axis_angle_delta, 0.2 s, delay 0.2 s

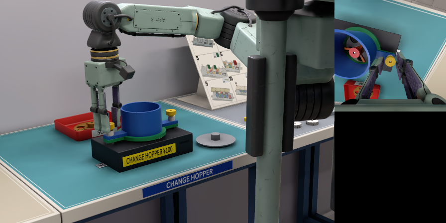R 525 323 106, 0 0 -100, -48 88 0, 32. Base. Camera -683 594 479, 91 -31 -28, -34 -94 -3

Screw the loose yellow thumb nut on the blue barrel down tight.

position: -0.1 0.0 0.1; rotation: 0.00 0.00 1.00 12.0; gripper: 0.0
